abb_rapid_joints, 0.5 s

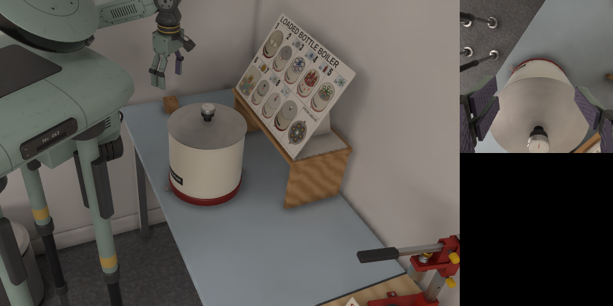R joints -70 113 50 117 48 112 22, 530 18 1090, -2 2 -100, 100 10 -1, 90. Torso joints 608. Base. Camera -390 -830 1810, 65 43 -63, 59 -81 6
MoveAbsJ [-70.4,113.1,50.0,116.9,48.4,111.7,21.6], vmax, fine, tool0;
g_MoveTo 89.8;
Set_torso [607.9];
Set_base [0.0,0.0,0.0];

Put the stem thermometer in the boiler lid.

Stop;
